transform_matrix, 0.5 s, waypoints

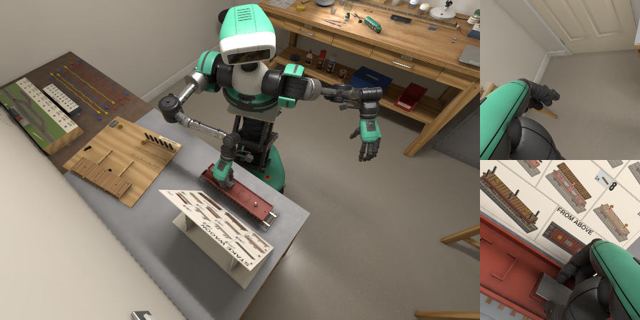R 518 44 918, -4 9 -99, 94 -33 -7, 14, tips 15 26 124, 15 65 125, 6 45 62, -10 43 56, -22 41 51. L 240 539 1029, 0 0 -100, -90 -43 1, 96, tips 15 12 123, 21 -106 124, 4 -106 125, -13 -107 122, -28 -104 102. Base. Camera 927 305 1826, -50 -23 -84, -34 94 -5
right matrix: 0.335 0.941 -0.043 0.518 0.939 -0.331 0.090 0.044 0.071 -0.071 -0.995 0.918; gripper: 0.014; thumb: 0.015 0.026 0.124; index: 0.015 0.065 0.125; middle: 0.006 0.045 0.062; ring: -0.010 0.043 0.056; little: -0.022 0.041 0.051
left matrix: 0.431 -0.902 -0.004 0.240 -0.902 -0.431 -0.004 0.539 0.001 0.005 -1.000 1.029; gripper: 0.096; thumb: 0.015 0.012 0.123; index: 0.021 -0.106 0.124; middle: 0.004 -0.106 0.125; ring: -0.013 -0.107 0.122; little: -0.028 -0.104 0.102
base: 0.000 0.000 0.000

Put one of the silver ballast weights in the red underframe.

right matrix: 0.334 0.942 -0.020 0.519 0.941 -0.332 0.063 0.039 0.053 -0.040 -0.998 0.917; gripper: 0.000; thumb: 0.017 0.046 0.119; index: 0.018 0.045 0.119; middle: 0.006 0.045 0.063; little: -0.021 0.041 0.051
